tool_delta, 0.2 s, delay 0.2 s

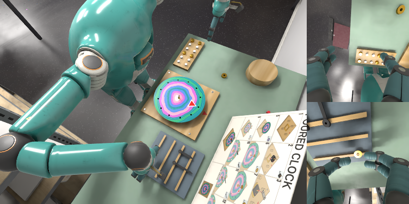R -86 709 75, 1 100 2, -59 2 -81, 28, tips 0 -24 129, 12 21 130, -12 22 130. L 219 620 648, -1 100 0, -47 0 -88, 110, tips 0 64 145, 12 -63 147, -12 -62 147. Base. Camera 1594, -9 90 42, 100 10 0

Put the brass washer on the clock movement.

R501499517500502500501t500499500i500502500m500501500 Lt500500500i500500500m500500500 B500500500
